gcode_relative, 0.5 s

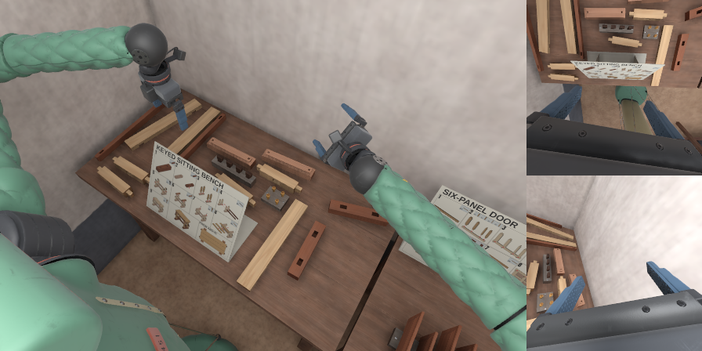R 776 74 533, 47 84 -27, 65 -12 75, 110. L 498 406 544, 0 0 -100, 0 -100 0, 110. Base. Camera 234 -222 1193, 38 40 -83, 71 -70 -1

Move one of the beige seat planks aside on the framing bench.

T1 G91 G1 X-16.3 Y-41.2 Z-140.0 A-17.1 B40.2 C-39.9 S110.0
